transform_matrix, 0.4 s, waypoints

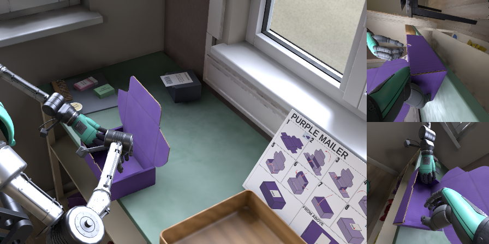R 436 -76 108, 14 -2 -99, 31 95 2, 22, tips 15 28 124, 21 65 125, 4 66 126, -12 66 122, -27 68 110. L 478 117 27, 71 -3 -70, 4 100 -1, 5, tips 7 -33 123, 21 -53 125, 4 -54 125, -13 -54 121, -30 -53 109. Base. Camera -31 -1057 1141, 45 64 -62, 83 -55 5
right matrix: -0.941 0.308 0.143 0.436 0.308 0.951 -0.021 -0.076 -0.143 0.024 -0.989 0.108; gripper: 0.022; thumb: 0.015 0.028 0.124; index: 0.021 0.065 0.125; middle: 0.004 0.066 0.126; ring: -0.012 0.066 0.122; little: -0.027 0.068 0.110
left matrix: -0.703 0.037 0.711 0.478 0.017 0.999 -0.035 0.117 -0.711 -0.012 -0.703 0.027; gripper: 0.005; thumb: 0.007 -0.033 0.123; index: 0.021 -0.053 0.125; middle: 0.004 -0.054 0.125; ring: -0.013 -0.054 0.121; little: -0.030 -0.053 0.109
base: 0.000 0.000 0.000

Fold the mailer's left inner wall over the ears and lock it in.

right matrix: -0.942 0.082 0.324 0.436 0.079 0.997 -0.023 -0.097 -0.325 0.004 -0.946 0.101; thumb: 0.015 0.027 0.124; index: 0.021 0.065 0.126; middle: 0.004 0.066 0.125
left matrix: -0.708 0.039 0.705 0.469 0.021 0.999 -0.034 0.121 -0.706 -0.009 -0.709 0.024; gripper: 0.000; thumb: 0.016 -0.048 0.119; index: 0.021 -0.045 0.122; middle: 0.004 -0.050 0.123; ring: -0.013 -0.053 0.120; little: -0.029 -0.051 0.109
